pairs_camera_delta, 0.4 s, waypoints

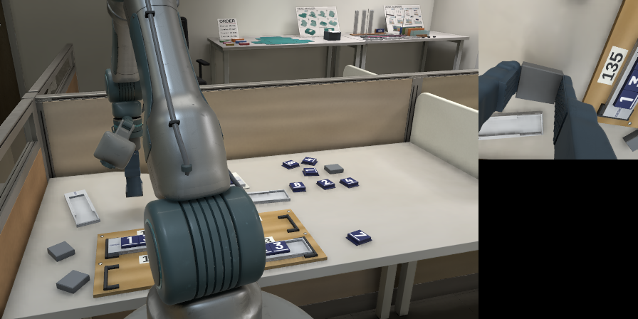R -248 73 1036, 2 96 28, 22 26 -94, 43. Base. Camera 532, 0 -93 -38

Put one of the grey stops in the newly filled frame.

position x=+87 y=+36 z=-79 rotation rx=+0.0 ry=-1.1 rz=-0.6 grip=-8 | base forward=+0 left=+0 turn_left=+0.0
